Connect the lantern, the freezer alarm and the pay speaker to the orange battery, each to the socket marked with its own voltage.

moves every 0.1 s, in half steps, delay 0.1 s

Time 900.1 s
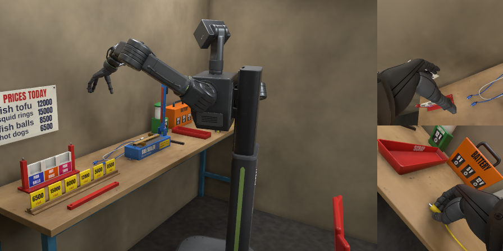C515 R558650795498600495404500529011t513526604i520551606m506548606r491534555l482533550e605573732 L406565642500600500597500475081t513510603i518411604m503410605r489410602l476412586e456517565

Rt502526490i498487495m499492494l501500498
Rt503526489i498487494m499489494r500500498
Rr500500498l500500498
R501500498r500500498l500500498
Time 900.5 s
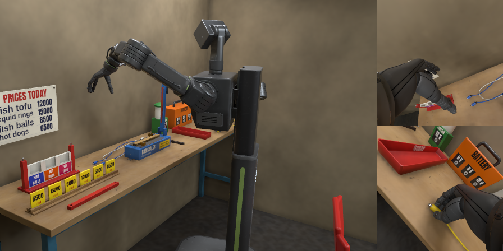C515 R558650795498600495404500529007t512529604i520549605m505549605r491534553l482533548e605573732 L406565642500600499597500475081t513510603i518411604m503410605r489410602l476412586e456517565

Rr500500498
R501502498r500500498l500500498
hold
Rr500500498l500501498
hold
Rt505524489r500501498l500501498
hold
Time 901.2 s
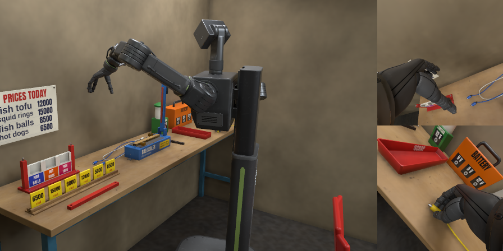C515 R558650795498600495404500529007t512529604i521549605m506549605r492534549l482534544e605573732 L406565642500600500597500475081t513510603i518411604m503410605r489410602l476412586e456517565

hold
R499478502500502500500t504524490i497487495r500501499l500501499
R499452509498504499500
R497420529498514496500
